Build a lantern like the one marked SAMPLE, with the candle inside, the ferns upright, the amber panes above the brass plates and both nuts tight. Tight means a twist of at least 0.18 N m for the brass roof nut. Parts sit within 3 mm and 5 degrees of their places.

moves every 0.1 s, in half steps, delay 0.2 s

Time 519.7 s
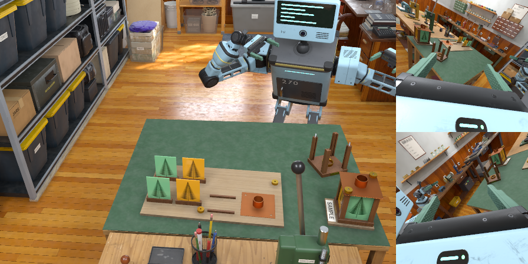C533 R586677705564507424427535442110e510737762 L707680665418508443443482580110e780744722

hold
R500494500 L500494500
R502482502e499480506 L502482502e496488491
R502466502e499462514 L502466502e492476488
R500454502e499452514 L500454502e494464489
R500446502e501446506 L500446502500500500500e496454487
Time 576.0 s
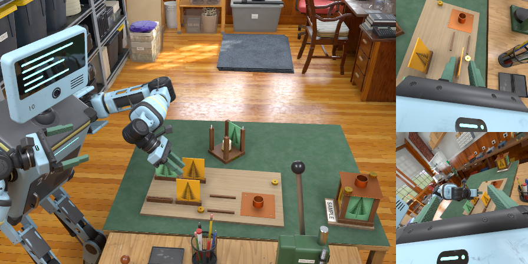C533 R412653476582506557552535422110e342712407 L481717519570571491486500401030e459677599

L500506500
hold
hold
L512516502496498501500
L524534503492498500500
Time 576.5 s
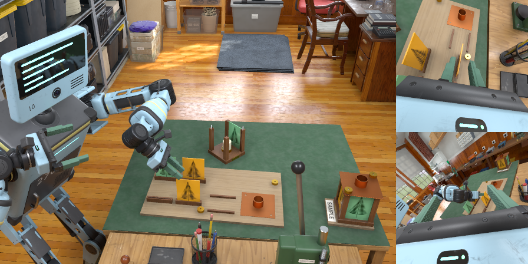C533 R412653477582506557552535422110e342712407 L481720519570571490486500401030e460678599

L531542500
L531540496
L525532495
L517524495e502506502
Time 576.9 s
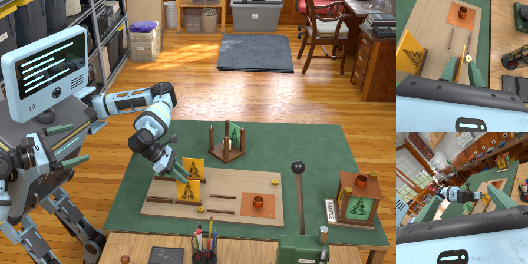C533 R412653477582506557552535422110e342712407 L487728518570571488487497401030e461684600

L509512498
hold
L500500500
L500500500500500500470
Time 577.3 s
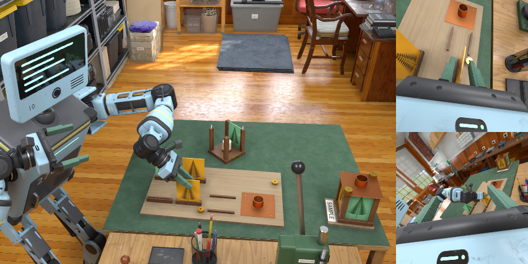C533 R412653477582506557552535422110e342712407 L489731518570570488487497401030e461685600

hold
hold
hold
hold
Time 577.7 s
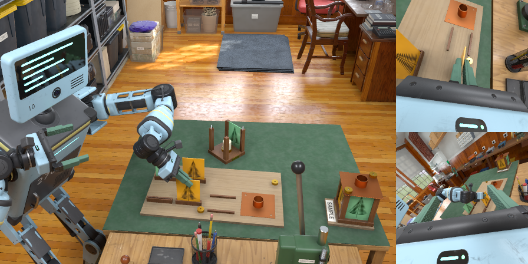C533 R412653477582506557552535422110e342712407 L489731518570570488487497401002e461685600

hold
L500472502
L500442502
L498414502
L499398504
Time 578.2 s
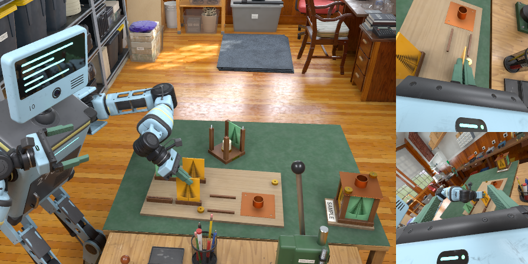C533 R412653477582506557552535422110e342712407 L489725518570570488487497401002e460682601

L508394512500496500500e486446507
L519402526500490500500e485450511
L536422546500482500500e488464520
L550444565502476500500
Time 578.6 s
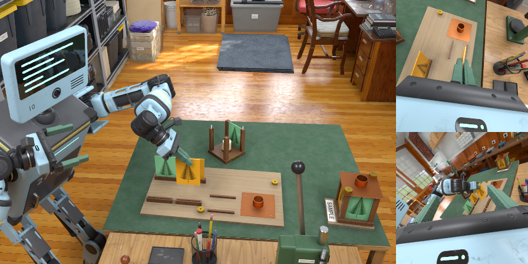C533 R412653477582506557552535422110e342712407 L491703521570570491490497401002e458672602

L561468582502470500500
L565484591500466500500
L569494593502466498500
L571494594502466498500
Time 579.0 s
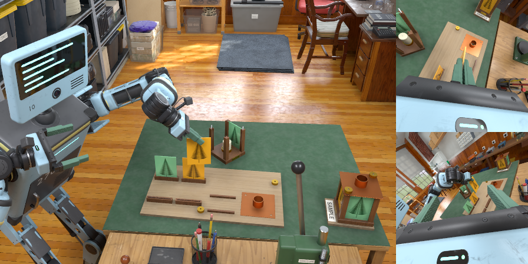C533 R412653477582506557552535422110e342712407 L503695538570571506511497401002e456669609

L567496591502466500500e495498525
L567494593502464500500
L567492593500464498500
L565496591502466498500
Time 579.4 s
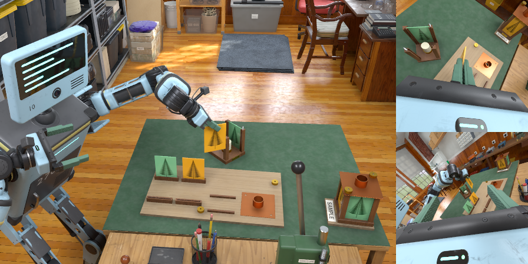C533 R412653477582506557552535422110e342712407 L519693558566571525537499407002e456670615

L561496584502468500500
L552496574502472500500
L540496557500478498500
L529498540500486498500
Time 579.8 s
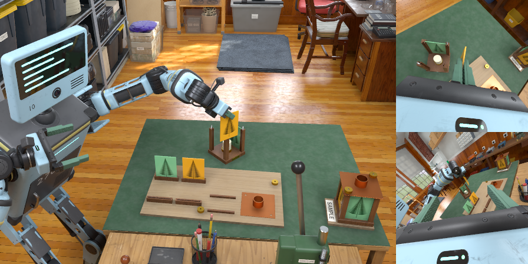C533 R412653477582506557551535422110e342712407 L532692577558571541558500419002e456671615

L516498522502492500500
hold
L498498498500500498500
hold
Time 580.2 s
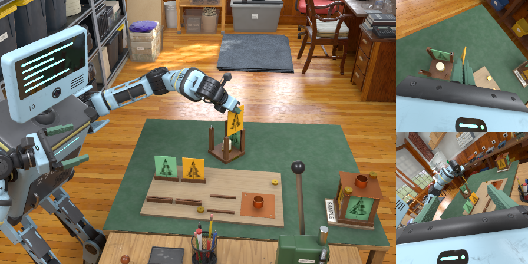C533 R412653477582506557552535422110e342712407 L536692583554570546564500423002e457671613

L500500500
L502500502
L503502517497500504500
L503502533497500505500
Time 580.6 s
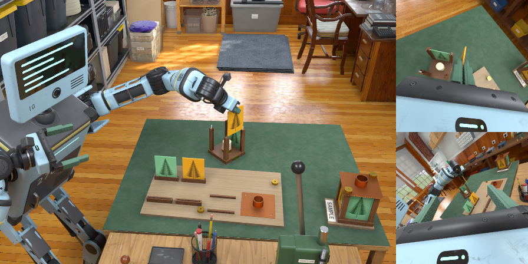C533 R412653477582506557552535422110e342712407 L536692583555570546564500423002e456671614

L505502546497502505500
L505504548497502505500
L505504538497500504500
L503504527497500504500
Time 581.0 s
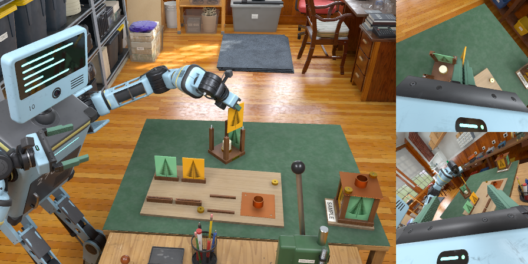C533 R412653477582506557552535422110e342712407 L537693591553573544563500423002e455672620

L503512515
L503524507
L502528500
L500522500
